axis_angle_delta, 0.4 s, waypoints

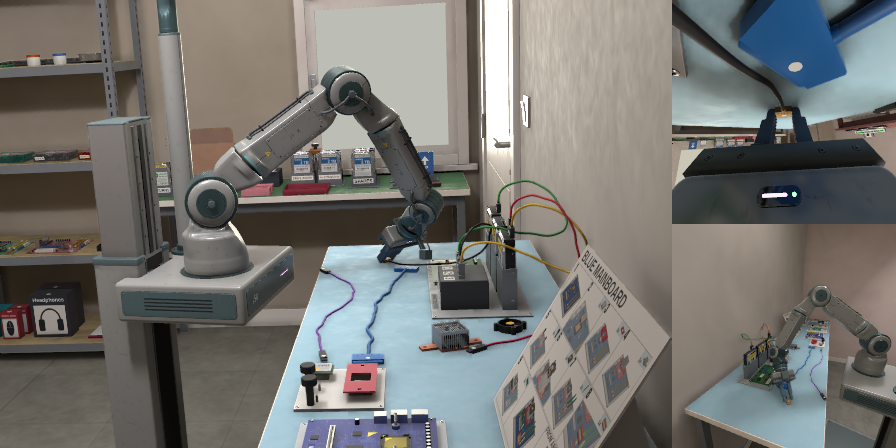R 373 363 16, -56 47 -68, -64 -77 0, 22. Base. Camera 811 -1696 571, -26 94 -22, 97 25 -5

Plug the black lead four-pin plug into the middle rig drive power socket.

position: 2.4 -1.2 5.0; rotation: -0.52 -0.70 0.48 10.5; gripper: 0.0
base: 0.0 0.0 0.0
